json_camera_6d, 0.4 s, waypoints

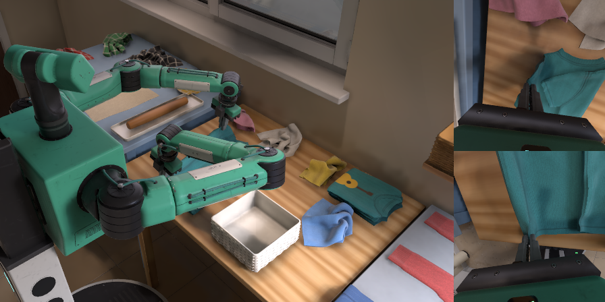R -227 92 1569, -22 64 73, 72 62 -33, 4. L -17 -98 1743, -14 69 71, 73 55 -40, 3. Base. Camera 1114, 0 -78 -62
{"right": {"position": [-0.227, 0.092, 1.569], "rotation": [0.662, -0.455, 0.595, 0.717, 0.615, -0.327], "gripper": 0.004}, "left": {"position": [-0.017, -0.098, 1.743], "rotation": [0.667, -0.462, 0.585, 0.732, 0.553, -0.397], "gripper": 0.003}, "base": [0.000, 0.000, 0.000]}

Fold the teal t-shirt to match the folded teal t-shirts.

{"right": {"position": [-0.211, 0.100, 1.557], "rotation": [0.664, -0.455, 0.594, 0.684, 0.690, -0.236], "gripper": 0.006}, "left": {"position": [0.015, -0.083, 1.718], "rotation": [0.666, -0.464, 0.585, 0.717, 0.616, -0.328], "gripper": 0.000}, "base": [0.000, 0.000, 0.000]}
